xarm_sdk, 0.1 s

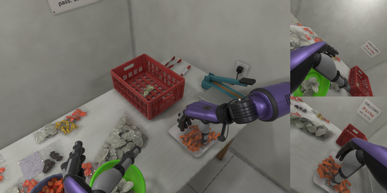R 717 -267 64, 11 8 -99, 99 9 12, 102, tips 16 -10 217, 36 118 219, 7 118 219, -22 114 212, -48 117 191. L 730 179 371, 62 -74 -29, -74 -66 11, 168, tips 26 19 216, 37 -182 218, 7 -183 219, -22 -184 213, -49 -181 180. Camera 385 263 937, 56 -42 -71, -64 -77 -4
right.set_servo_cartesian([717.2, -266.7, 64.4, 173.0, -4.1, 95.5])
right.set_gripper_position(514)
right.move_thumb(15.8, -10.0, 217.5)
right.move_index(36.4, 118.1, 219.2)
right.move_middle(7.1, 117.6, 218.8)
right.move_ring(-22.1, 113.6, 212.4)
right.move_little(-48.4, 117.4, 191.3)
left.set_servo_cartesian([729.6, 178.7, 371.3, 158.2, -72.1, -27.3])
left.set_gripper_position(850)
left.move_thumb(26.3, 18.5, 216.2)
left.move_index(36.8, -182.4, 218.3)
left.move_middle(7.0, -183.0, 219.2)
left.move_ring(-21.9, -184.0, 212.7)
left.move_little(-49.1, -180.8, 180.0)

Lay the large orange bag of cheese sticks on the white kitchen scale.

right.set_servo_cartesian([715.8, -267.3, 60.2, 172.4, -4.1, 95.5])
right.set_gripper_position(550)
right.move_thumb(15.8, -17.0, 215.7)
right.move_index(36.6, 117.9, 219.7)
right.move_middle(7.1, 118.2, 219.5)
right.move_ring(-21.9, 114.6, 212.4)
right.move_little(-48.3, 117.9, 191.2)
left.set_servo_cartesian([729.8, 178.6, 371.2, 158.3, -72.1, -27.4])
left.move_thumb(26.2, 18.5, 216.2)
left.move_index(36.9, -182.3, 218.3)
